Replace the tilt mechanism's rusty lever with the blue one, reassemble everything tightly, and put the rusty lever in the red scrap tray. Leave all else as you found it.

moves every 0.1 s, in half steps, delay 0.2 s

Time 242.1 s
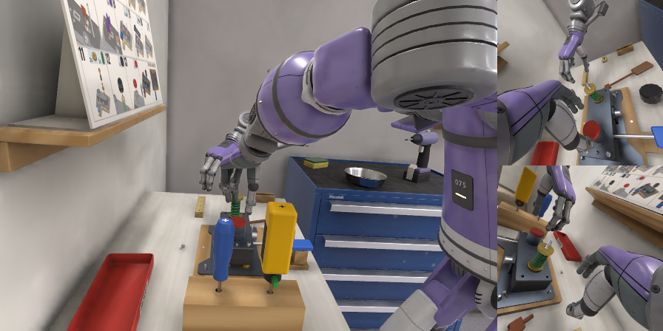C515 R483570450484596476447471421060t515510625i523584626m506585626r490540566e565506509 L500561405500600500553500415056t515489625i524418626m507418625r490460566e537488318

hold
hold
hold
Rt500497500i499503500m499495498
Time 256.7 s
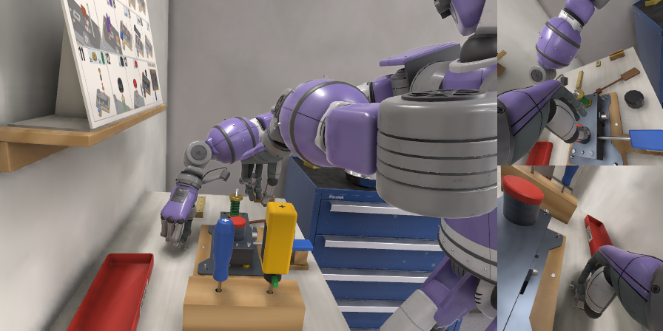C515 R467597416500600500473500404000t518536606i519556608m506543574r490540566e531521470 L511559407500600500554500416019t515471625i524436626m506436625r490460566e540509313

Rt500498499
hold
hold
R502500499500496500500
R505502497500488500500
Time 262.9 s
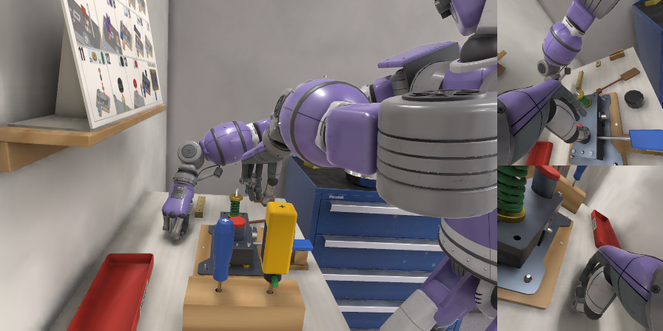C515 R463601432500600501483501401004t517532606i518560608m506544570r490541562e530525465 L511559407500600500554500416019t515471625i524436626m506436625r490460566e540509313

R492502529500534500500e517490544
R494502528500538500500
R494502528500538500500
R494502528500538500500
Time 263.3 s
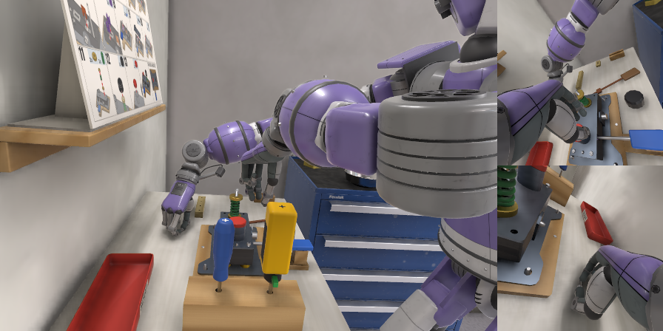C515 R461601437500600500467500406004t517532606i518560608m506544570r490541562e533525471 L511559407500600500554500416019t515471625i524436626m506436625r490460566e540509313

R494502528500538500500
R495502525500538500500
R496502517500538500500
R498502511500538500500t500501500i500497499
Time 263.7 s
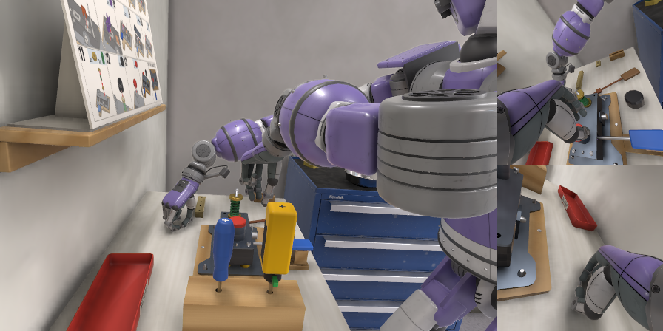C515 R460601443500600500442500419004t517532606i518560608m506544570r490541562e537522480 L511559407500600500554500416019t515471625i524436626m506436625r490460566e540509313

R500500507500536500500t500501500i500499500
R499500506500538500500t500501500i500499500e495464510
R499500506500532500500t500501500
Rt500501500i500499500
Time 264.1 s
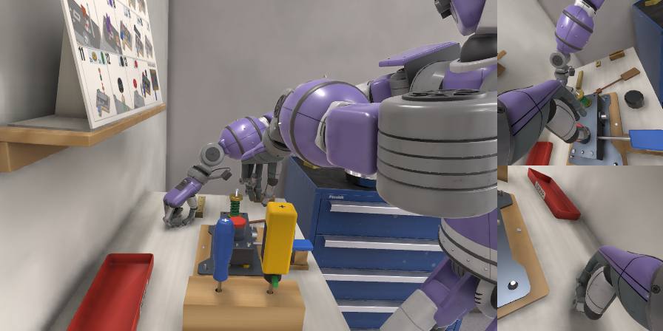C515 R460601446500600500422500437002t517533606i519557607m506543569r490541562e538518484 L511559407500600500554500416019t515471625i524436626m506436625r490460566e540509313

Rt500501500
Rt500501500
R500500500t500501500i500499500
Rt500501500
Ri500499500
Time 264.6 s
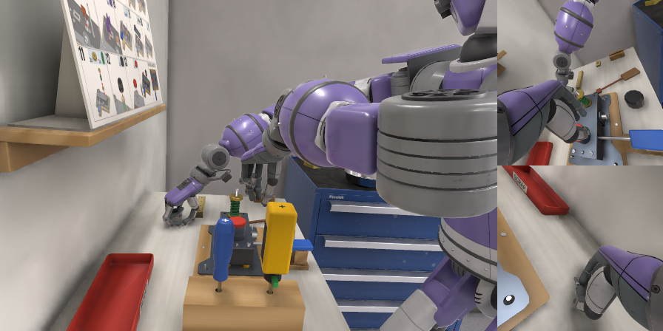C515 R460601446500600500414500448000t518535606i519556607m506543569r490541562e537514485 L511559407500600500554500416019t515471625i524436626m506436625r490460566e540509313

Rt500501500i500499500
Rt500504501i500497501m500500505r500499505
Ri500496501
Rt500504500
Rt500504500i500497500
Rt500496500i499507500
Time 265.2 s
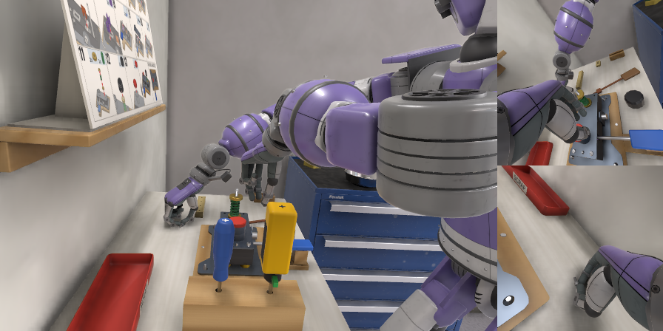C515 R459601446500600500414500448000t518539607i519553608m507543574r490540566e537514485 L511559407500600500554500416019t515471625i524436626m506436625r490460566e540509313

Rt500489501i498513499
Ri498515499
Rt500491501
Rt500495499i500501500
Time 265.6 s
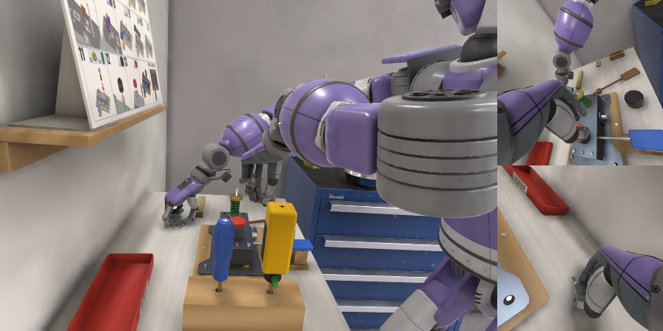C515 R460601446500600500414500448004t518534607i518561607m506543574r490540566e537514485 L511559407500600500554500416019t515471625i524436626m506436625r490460566e540509313

Rt500496499i500497501
Rt500498499i500496501
Rt500502500
Rt500504500i500498500
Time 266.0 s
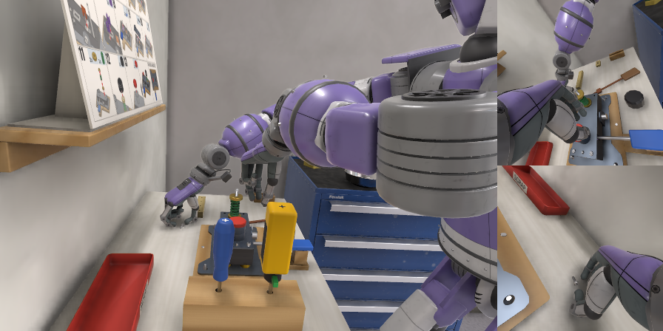C515 R460601446500600500414500448012t517527606i518565607m506543574r490540566e537514485 L511559407500600500554500416019t515471625i524436626m506436625r490460566e540509313

hold
Rt500502500
hold
R500498500
R500490500
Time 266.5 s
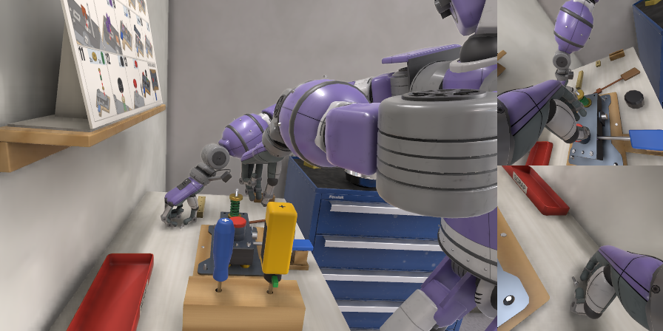C515 R460601446500600500414500448007t518531606i518563608m506543574r490540566e537514485 L511559407500600500554500416019t515471625i524436626m506436625r490460566e540509313

R500484500500504500500
R500486500500512500500
R502492499500520500500
R503498498500530500500e501492504
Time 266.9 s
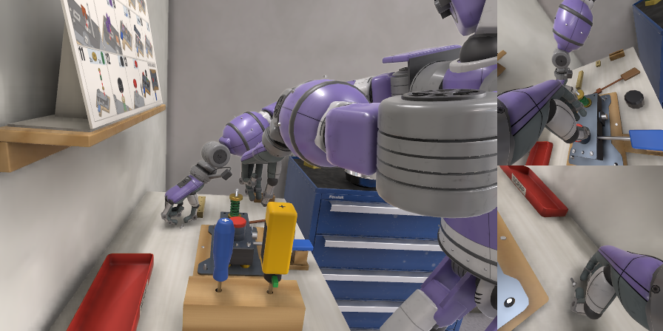C515 R460599447500600500413500450007t517531606i518563608m506543574r490540566e538513486 L511559407500600500554500416019t515471625i524436626m506436625r490460566e540509313

R503498498500540500500
R503500498500550500500
R502500496500558500500
R501500497501562502500
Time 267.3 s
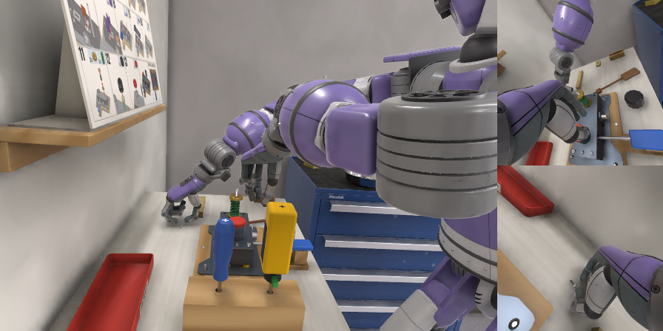C515 R460598446501600500404501472007t517531606i518563608m506543574r490540566e538511487 L511559407500600500554500416019t515471625i524436626m506436625r490460566e540509313

R501498497501558502500
R502500499501544502500
R502502499500526500500
R502500499500514500500
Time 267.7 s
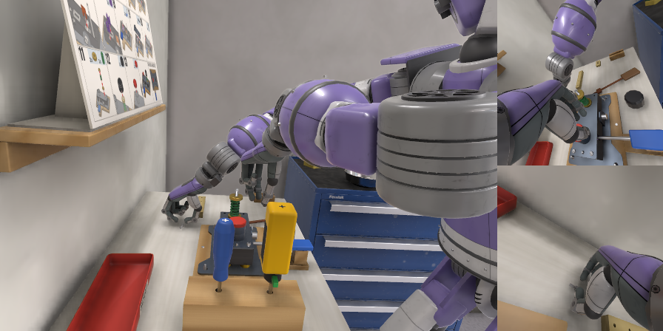C515 R461598446500600500401500513007t517531606i518563608m506543574r490540566e538515485 L511559407500600500554500416019t515471625i524436626m506436625r490460566e540509313

hold
hold
R499502498500494500500
R501504497500486500500
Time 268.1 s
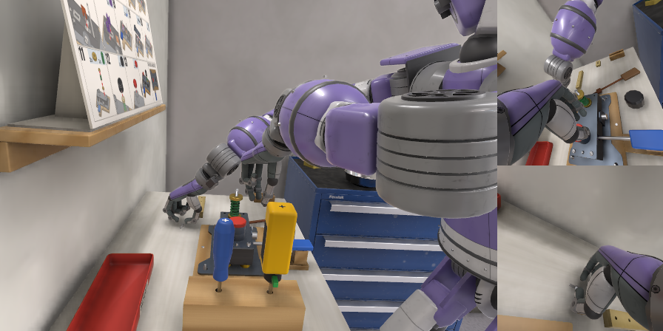C515 R461598446500600500402500522007t517531606i518563608m506543574r490540566e537517484 L511559407500600500554500416019t515471625i524436626m506436625r490460566e540509313

R502506499500482500500
R502508499498484501500
R502510499498490501500
R500512500
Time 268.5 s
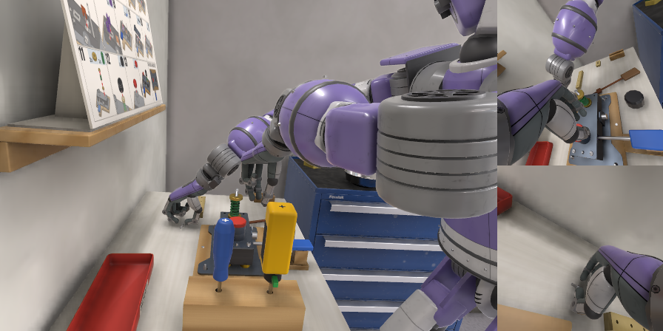C515 R461599445500600500401500513007t517531606i518563608m506543574r490540566e538517485 L511559407500600500554500416019t515471625i524436626m506436625r490460566e540509313

R500508500
hold
R500500500
hold
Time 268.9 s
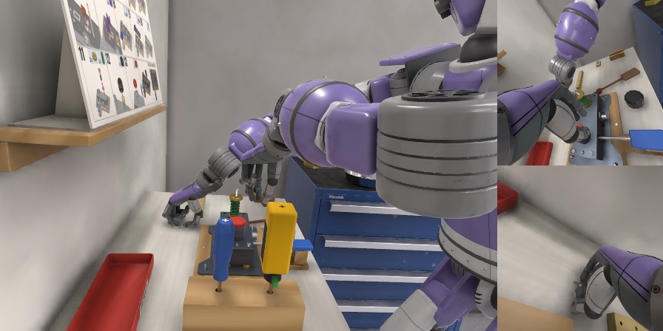C515 R461601445499600500400500510007t517531606i518563608m506543574r490540566e538518485 L511559407500600500554500416019t515471625i524436626m506436625r490460566e540509313

hold
hold
R500502500
R500504500
hold
R500504500i500501500
Ri500501501
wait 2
Rt500504501i500496501
hold
Rt500504500i500496500
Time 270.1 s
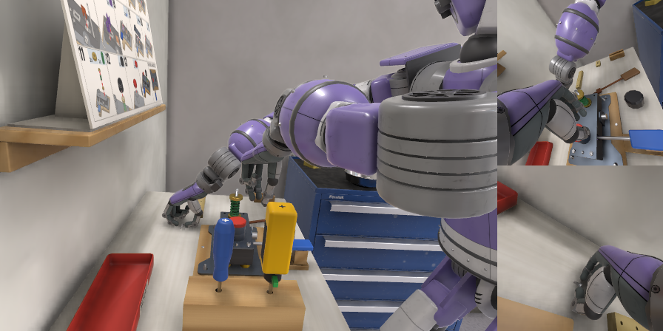C515 R461601445499600500400499510007t518531606i518563607m506543574r490540566e538518485 L511559407500600500554500416019t515471625i524436626m506436625r490460566e540509313

Ri501495500
R502504499t500502500
R502502499i501496500
Rt500498500i499500500
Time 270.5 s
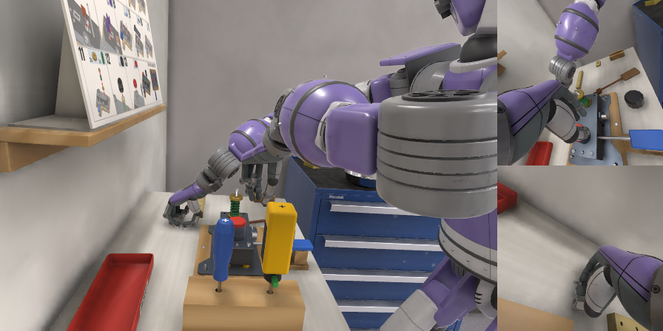C515 R461601445499600500400499510000t518535606i518558607m506543574r490540566e538518485 L511559407500600500554500416019t515471625i524436626m506436625r490460566e540509313

Rt500500499i500498499m500500498r500500498
Rt500501498m500500497r500500497
Rt500503498m500500497r500500497
Ri500498500m500500497r500500497
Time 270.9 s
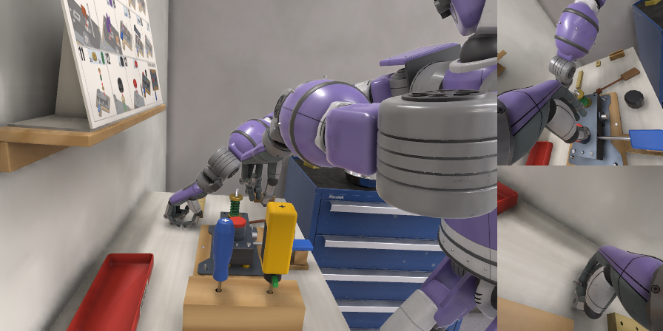C515 R461601445499600500400499510000t517535606i519556607m506543574r490540566e538518485 L511559407500600500554500416019t515471625i524436626m506436625r490460566e540509313

Rm500500497r500500497
Rm500500497r500500497
R500500500t501502500m500500497r500501498
R500496500i501497499
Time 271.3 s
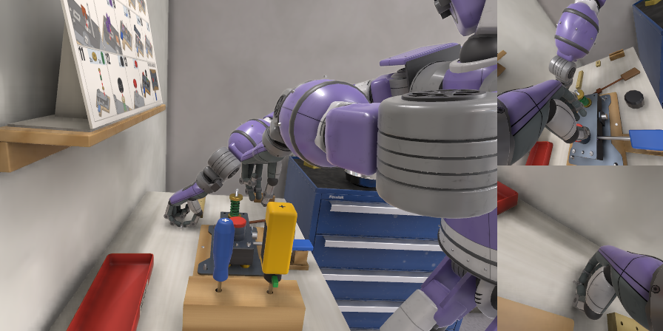C515 R461601445499600500400499510000t517536605i519556607m507544570r490540562e538518485 L511559407500600500554500416019t515471625i524436626m506436625r490460566e540509313

R500492500r500501499
R500486500
R500482500t500503499r500501499
R500480500
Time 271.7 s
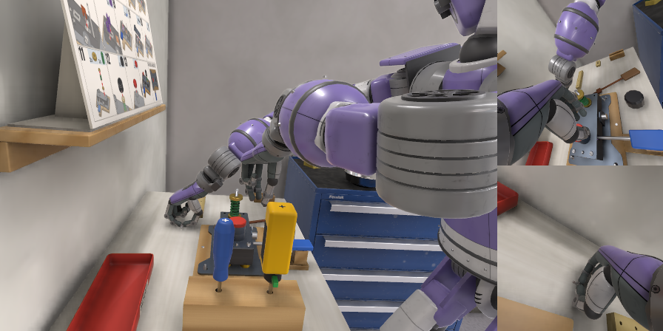C515 R461600445499600500400499510000t518536606i519555607m507544567r490541560e538517485 L511559407500600500554500416019t515471625i524436626m506436625r490460566e540509313

R498486501
R498494501
R500498500
hold
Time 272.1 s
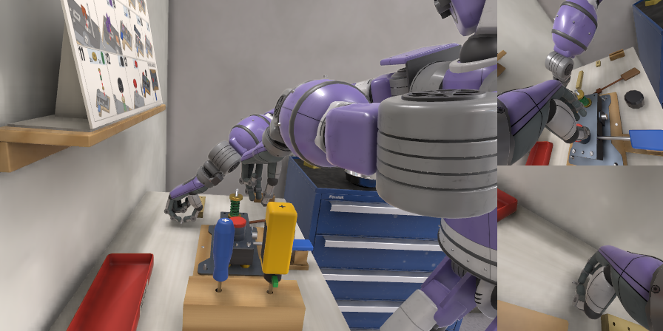C515 R461597445499600500400499510000t518536606i519555607m507544567r490542559e539516486 L511559407500600500554500416019t515471625i524436626m506436625r490460566e540509313

hold
R501492502502494499500
R503484505502486499500
R509472511499474498500
R515460516499462498500
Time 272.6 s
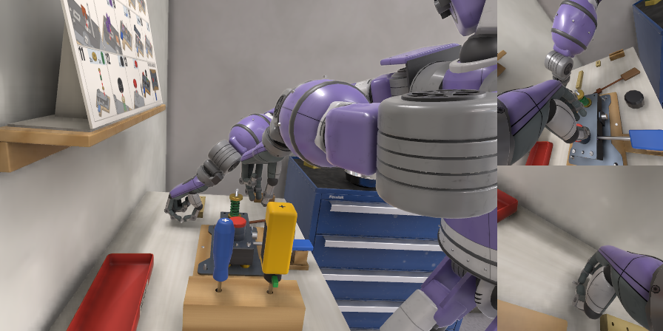C515 R461596445500600500400500508000t518536606i519555608m507544567r490542559e539515487 L511559407500600500554500416019t515471625i524436626m506436625r490460566e540509313

R522454519503456501500
R529456519507454503500
R539462515514454507500e535466539
R545466514521456515500e536470536
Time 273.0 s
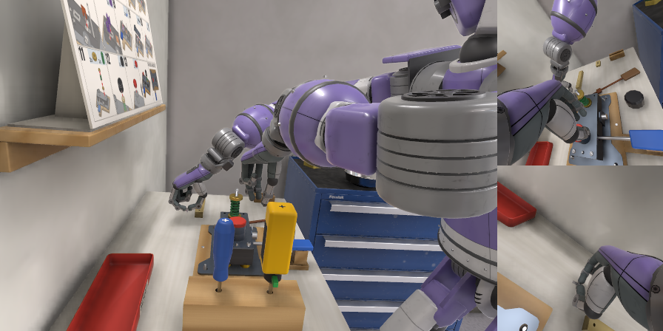C515 R464588448500600501401500484000t518536606i519555608m507544567r490542559e543509493 L511559407500600500554500416019t515471625i524436626m506436625r490460566e540509313

R551472512525458517500
R553476511525460517500
R554476513525460517500
R554478510525460517500
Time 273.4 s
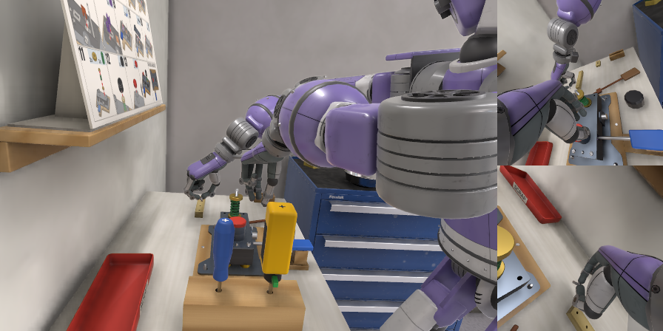C515 R473581452489598513412496453000t518536606i519555608m507544567r490542559e551503501 L511559407500600500554500416019t515471625i524436626m506436625r490460566e540509313

R552480507525460517500
R550482503524460518500 L498500501
R548486500521462522500 L491500504498504504500
R546490497520464527500 L479500509497508509500
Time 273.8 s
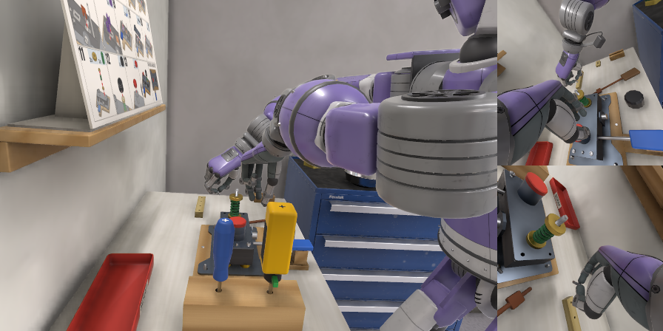C515 R484576454470592526430497429000t518536606i519555608m507544567r490542559e562501508 L511559407500600500554500416019t515471625i524436626m506436625r490460566e540509313

R539494494516466532500 L460500519493516519500
R537496490513466535500 L440502525490522528500
R535500487511466536500 L427502531487526535500
R532500484511466536500 L421502532486528538500
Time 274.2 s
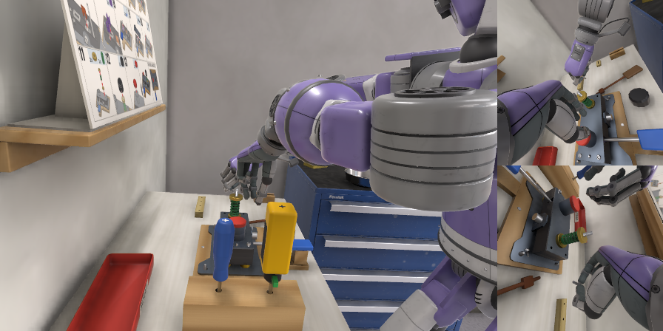C515 R492573454446580527451497413000t518536606i519555608m507544567r490542559e572501513 L506559409493600497549501413019t515471625i524436626m506436625r490460566e539509316

R530500480511466536500 L421504532485530539500
R527502480511466538500 L424512530486530538500e488490548
R523504480511464538500 L426526529489524531500
R520504480510464537500 L428540528493516522500
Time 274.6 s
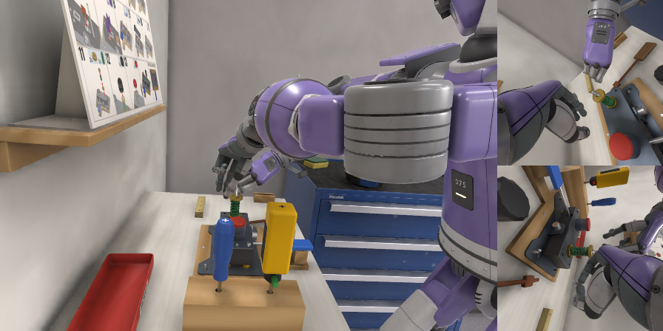C515 R498572450423561517475496403000t518536606i519555608m507544567r490542559e578501514 L489559415467594492529502404019t515471625i524436626m506436625r490460566e536507326

R515504479506462532500 L435556525
R511504476500460526500 L445564522501504504500
R504506476497456521500 L462556515e508548545
R500506474495454518500 L477538508e508540531
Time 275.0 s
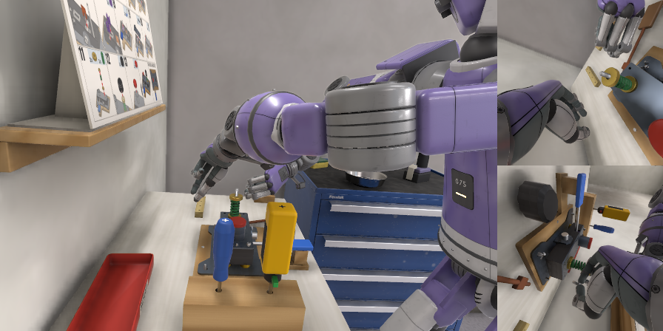C515 R502572445408538498501499400000t518536606i519555608m507544567r490542559e579502514 L474567421452587491517499401019t515471625i524436626m506436625r490460566e534509338

R497508473495452518500 L488520503500498500500
R496508476496456517500 L494506502
R497510481498466511500
R498510489497478507500
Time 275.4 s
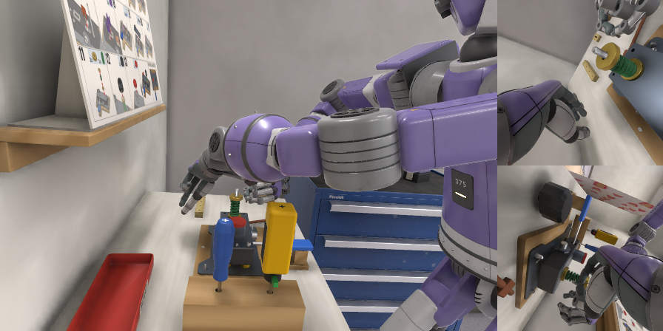C515 R502573439408524468533498405000t518536606i519555608m507544567r490542559e574505513 L468575423451587492516500401019t515471625i524436626m506436625r490460566e536516345

R499514496
R501516497499496503500e483506492
R501512497
hold
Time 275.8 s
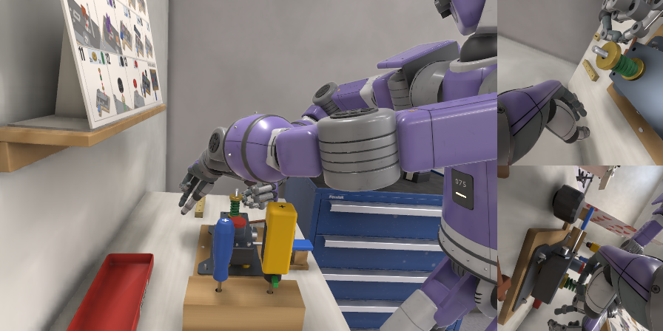C515 R502575436415518451549499413000t518536606i519555608m507544567r490542559e568508510 L467575424451587492517500401019t515471625i524436626m506436625r490460566e536516345

hold
hold
R498504501
R498508501
R498510501
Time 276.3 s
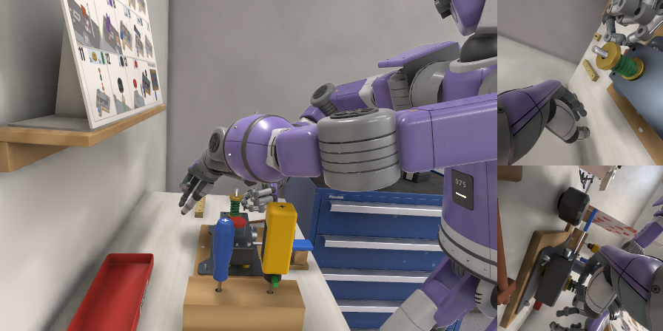C515 R502577435415518451550500413000t518536606i519555608m507544567r490542559e567509509 L467575424451587492517500401019t515471625i524436626m506436625r490460566e536516345

R500508500
hold
hold
hold
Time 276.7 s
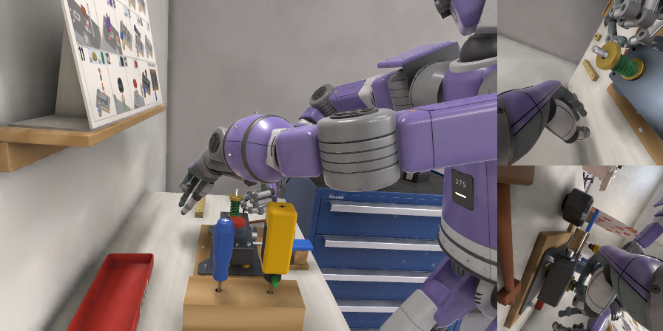C515 R502578435415518451550500413000t518536606i519555608m507544567r490542559e566510509 L467575424451587492517500401019t515471625i524436626m506436625r490460566e536516345

R500502500
R500504500
R500506500
R500506500
R500504500
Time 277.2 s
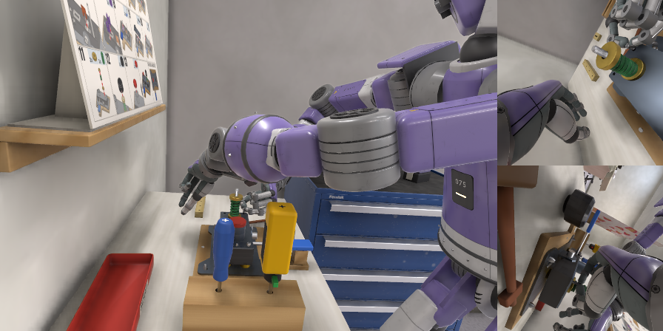C515 R502579435415518451550500413000t518536606i519555608m507544567r490542559e566510509 L467575424451587492517500401019t515471625i524436626m506436625r490460566e536516345

R500504500
hold
hold
hold
